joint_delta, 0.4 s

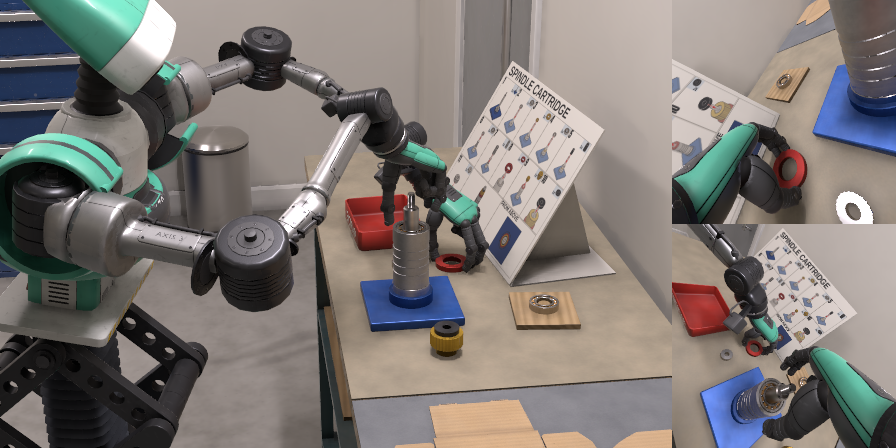R joints 89 18 -67 95 -114 78 -152, 511 87 174, 0 0 -100, 71 71 0, 73, tips 15 3 125, 24 91 125, 7 91 125, -10 40 66, -22 39 60. L joints 110 60 -118 98 84 -35 15, 575 242 15, 1 0 -100, -89 45 -1, 50, tips 15 -14 124, 24 -79 125, 6 -78 125, -10 -43 56, -22 -42 50. Torso joints 231. Camera 600 -1528 875, -12 91 -41, 99 12 -2

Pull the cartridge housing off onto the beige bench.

R459508487513464475501499t500500500i500500500m500500500r500500500l500500500 L497500498500497504502485t502479497i499512498m501509498r500501500l500500500
